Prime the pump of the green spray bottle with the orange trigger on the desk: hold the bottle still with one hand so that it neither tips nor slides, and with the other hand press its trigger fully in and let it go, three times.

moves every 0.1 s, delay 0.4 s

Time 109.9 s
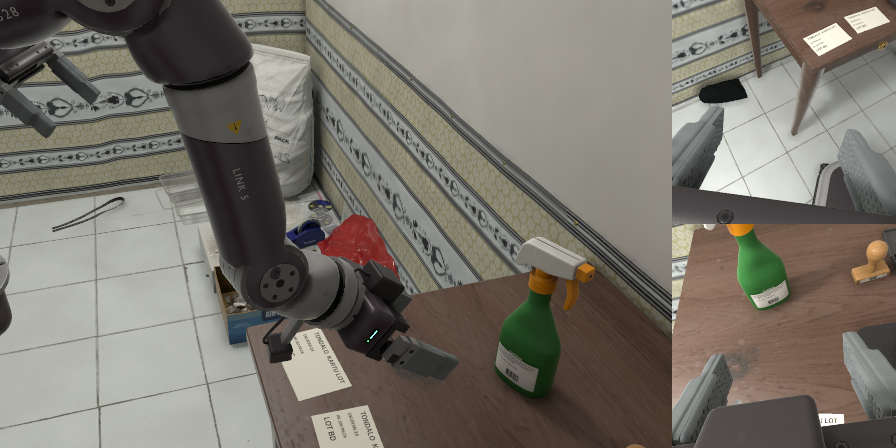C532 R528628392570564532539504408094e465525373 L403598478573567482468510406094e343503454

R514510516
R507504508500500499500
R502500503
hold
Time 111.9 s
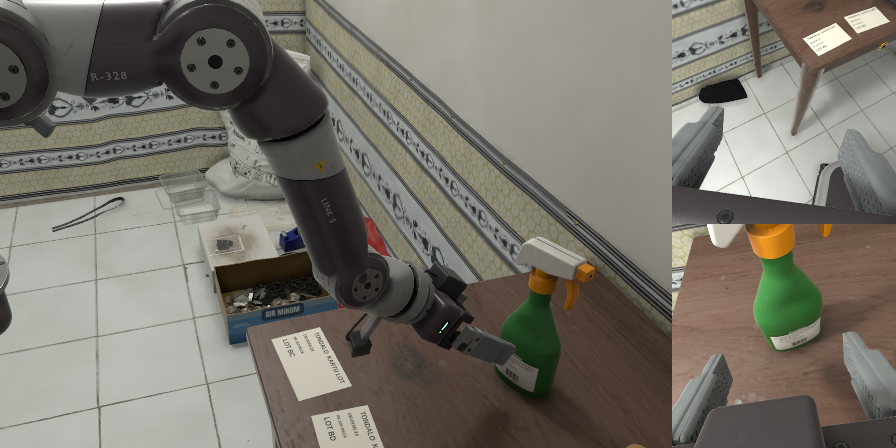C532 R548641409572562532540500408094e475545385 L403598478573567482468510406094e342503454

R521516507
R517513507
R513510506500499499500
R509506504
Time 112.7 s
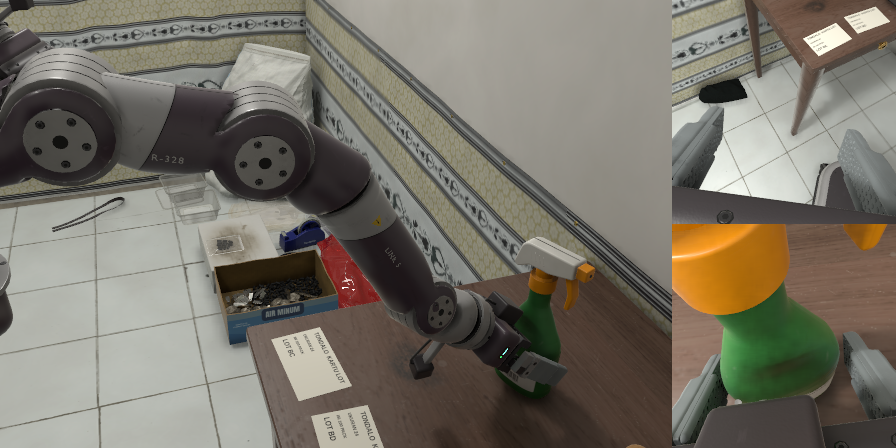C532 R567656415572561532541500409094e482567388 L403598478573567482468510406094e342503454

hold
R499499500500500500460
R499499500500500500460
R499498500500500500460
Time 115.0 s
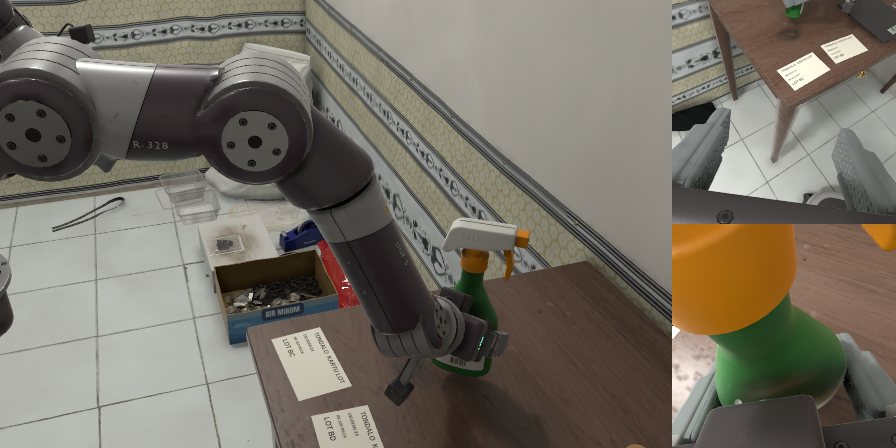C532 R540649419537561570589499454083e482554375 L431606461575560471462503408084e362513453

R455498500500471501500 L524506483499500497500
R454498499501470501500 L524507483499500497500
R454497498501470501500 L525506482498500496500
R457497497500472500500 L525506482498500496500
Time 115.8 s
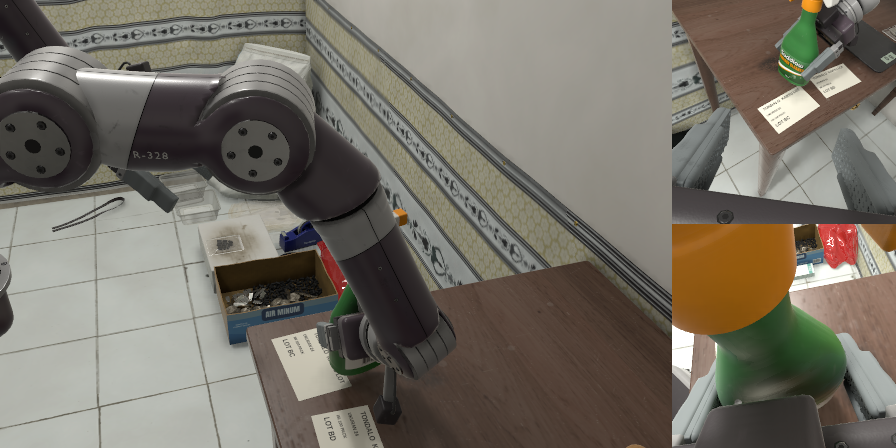C532 R502649419470561573593500538083e483555376 L454613446578552466460501409084e378525447

R488508498500492500500 L519503485497500493500
R493506499 L514502489497500495500
R497505499 L508501493498500496500
L503500496
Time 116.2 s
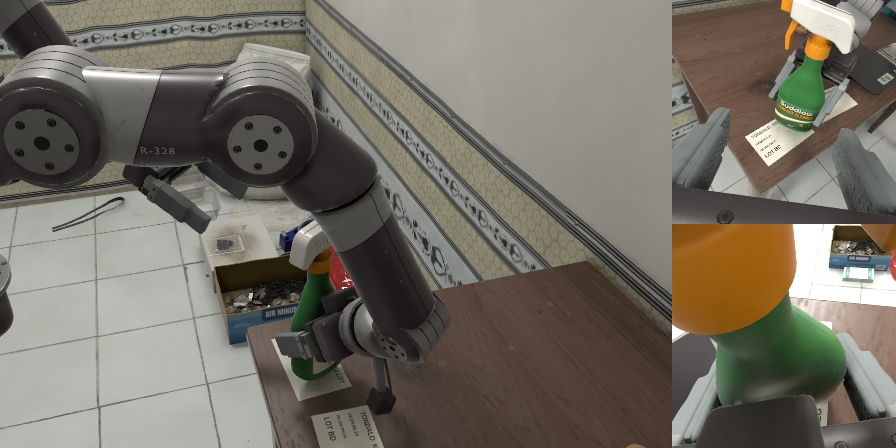C532 R490652419450561561578500563083e483558380 L466615439582545464459501409084e385533444

R499499499
hold
hold
hold
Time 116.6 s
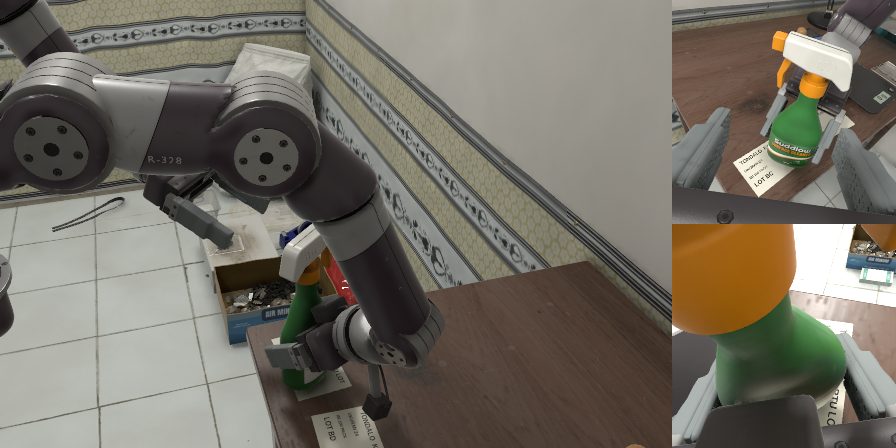C532 R488655419447561559574500567083e483560381 L472617435584538462459500409084e388537442

hold
L497498499
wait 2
L498498500
hold
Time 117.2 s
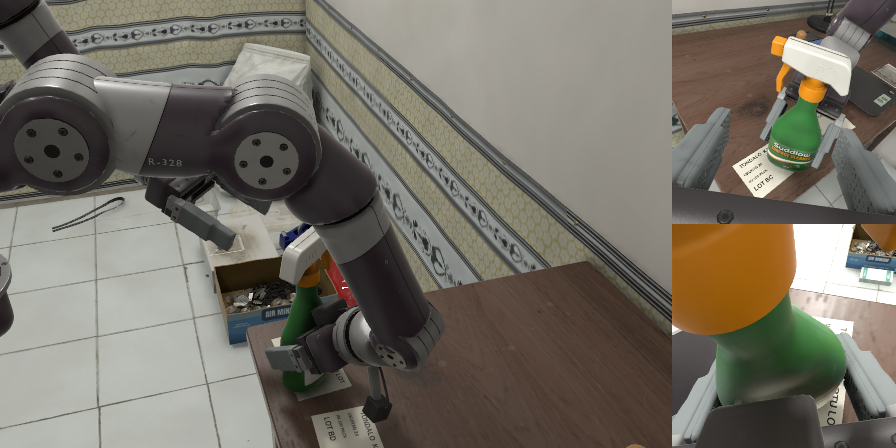C532 R488656419447561559574500567083e483560381 L472617434585538462459500409084e388537442

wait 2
R499499500
R499500500
R499501500
R499501499
R498500499
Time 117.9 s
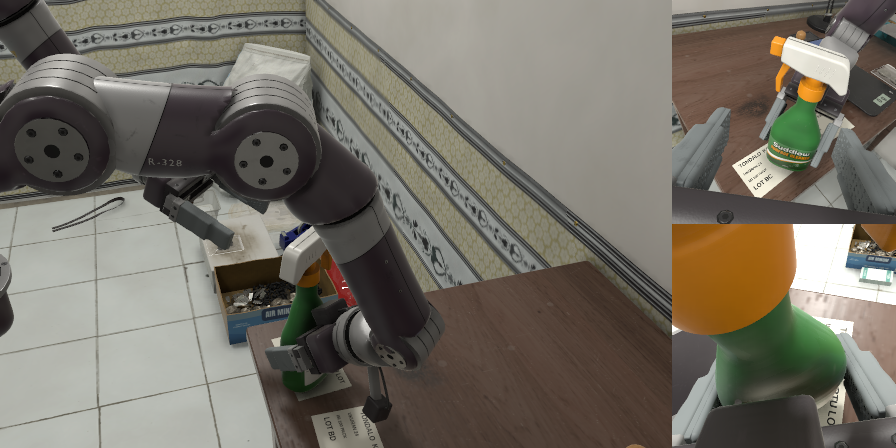C532 R488656419447561559574500567083e483561381 L472616434585538462459500409084e388537442

R499498499
hold
hold
hold
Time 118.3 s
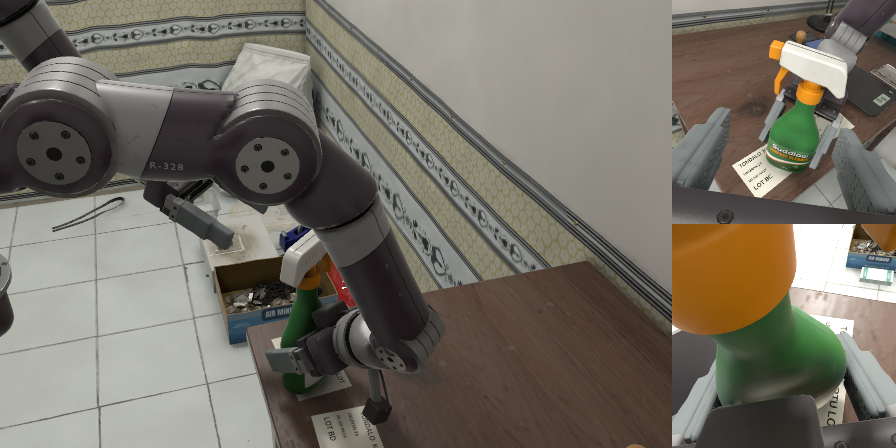C532 R488657419447561559574500567083e483562381 L472616434585538462459500409084e388537442

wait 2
L500499499
L505503495500503500500
L511507490500506500500
L518510485500508500500
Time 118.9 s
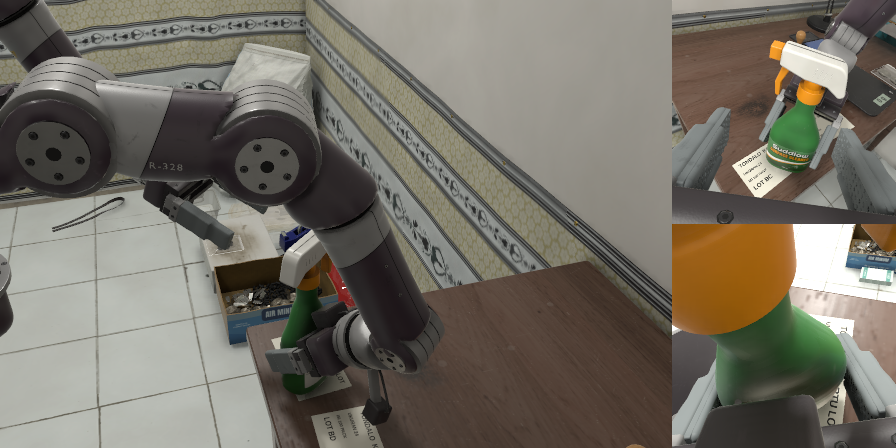C532 R488657419447561559574500567083e483562381 L472616434585538462459500409084e388537442

L522512481500510500500
L524513480500509499500
L524513481500507499500
L523512481500505500500
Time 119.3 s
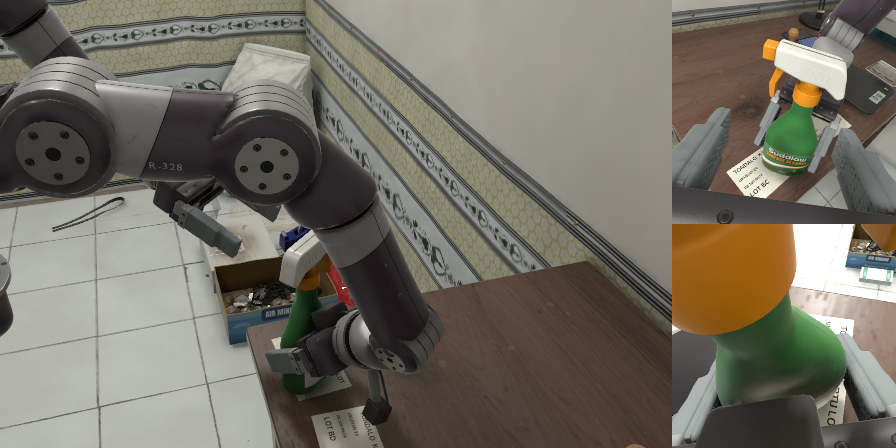C532 R488657419447561559574500567083e483562381 L477620431581538455452500412084e391542442

L521511482500503500500
L517508485
L513506489
L509504492
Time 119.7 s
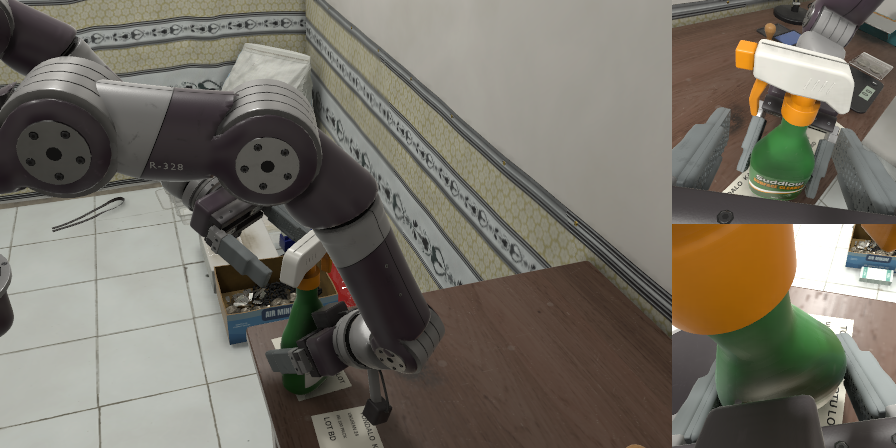C532 R488657419447561559574500567083e483562381 L488626422575538446442500419084e397556439

L505502495
hold
L499499499
hold
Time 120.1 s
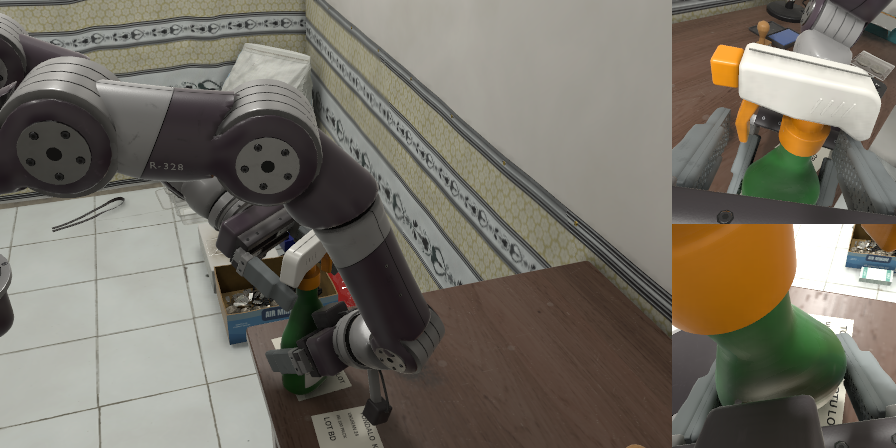C532 R488657419447561559574500567083e483562381 L495629417574538445441500419084e399564435

hold
L499498499500500500460
L498498499500500500460
L498499499500500499465
L499498502501500499500
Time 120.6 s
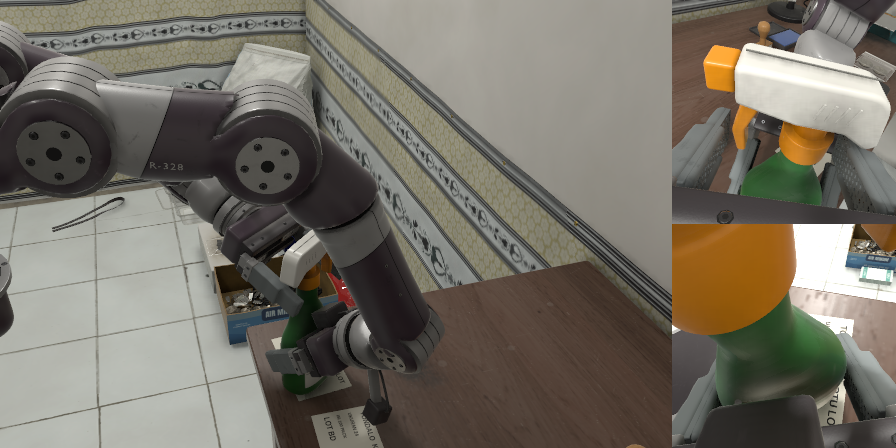C532 R488657419447561559574500567083e483562381 L496630417575538445441500419084e399565435

L499498501501500499525
hold
hold
hold
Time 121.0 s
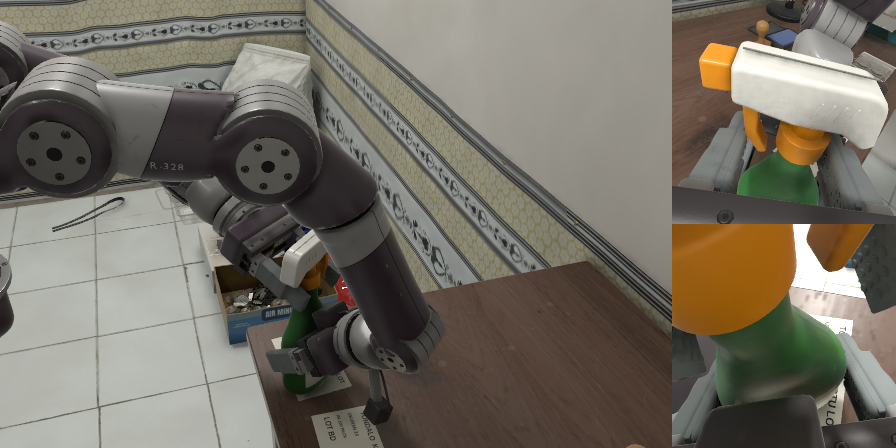C532 R488657419447561559574499567083e483562381 L496630416575537445441499419055e399565435

hold
hold
L498499500500500500460
L498499500500500500460
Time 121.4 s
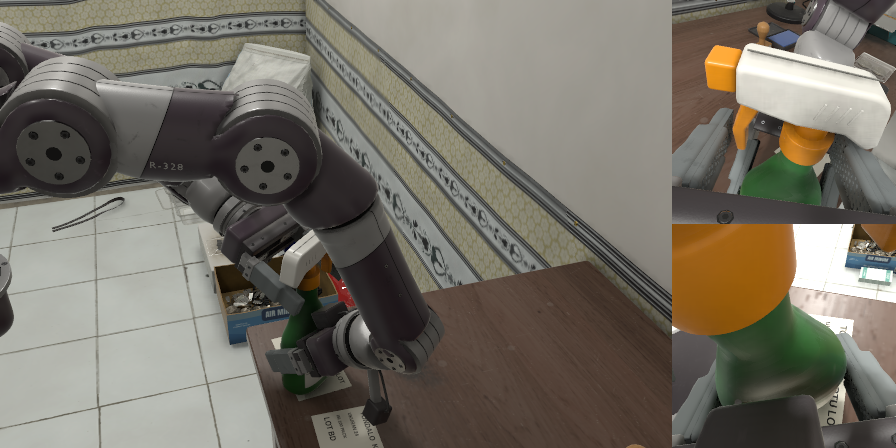C532 R488657419447561559574500567083e483562381 L496630417575537445441500419080e399565435

L498498499500500500471
hold
L499497501501500499525
hold
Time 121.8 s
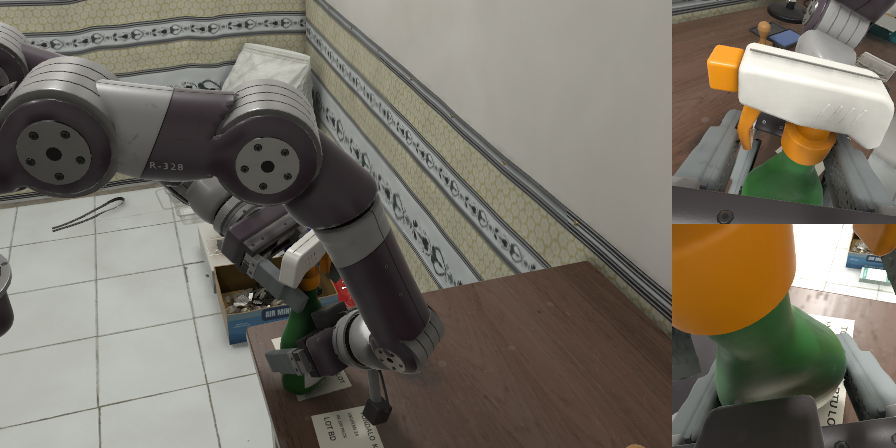C532 R488657419447561559574500567083e483562381 L496630416574537445441499420055e399566435

hold
hold
L499499499
L499499499500500500460
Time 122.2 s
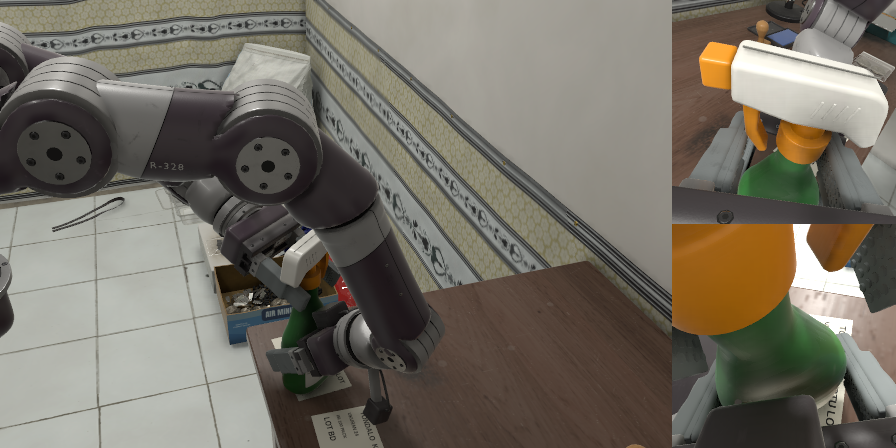C532 R488657419448561559574499567083e483561380 L496629417575537445441500420080e399565435

L498499499500500500460
L498499499500500500468
L499498501
hold
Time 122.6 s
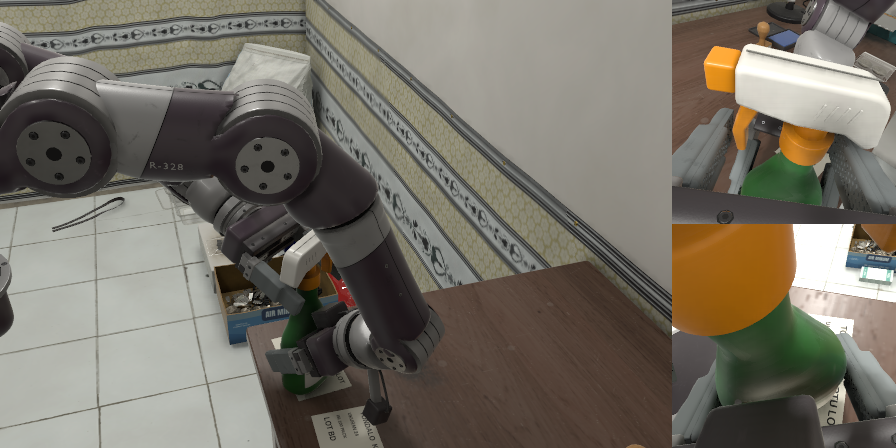C532 R488657419447561559574500567083e483562381 L496630417575538445441500419068e399566435

hold
R498498499 L499498501501500499525
hold
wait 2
L495497502
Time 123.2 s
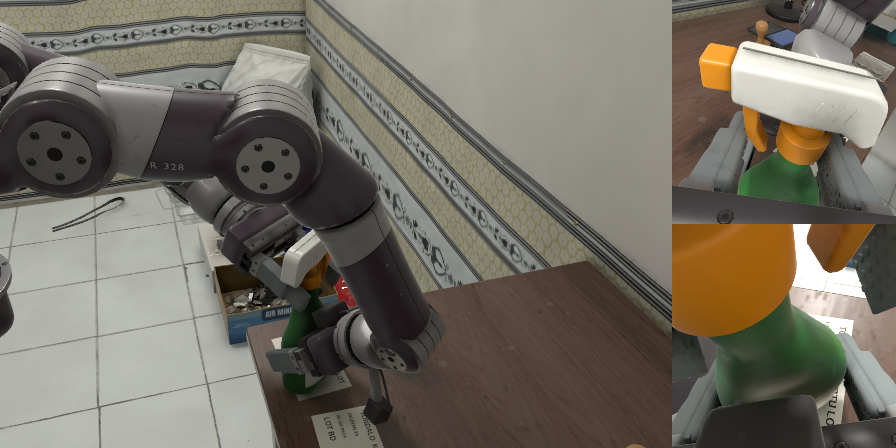C532 R488657419447561559574500567083e483562381 L496630416574538444440499420055e399566435

L488494507
L480489513
L471484520
R499497499 L468483523500500500500
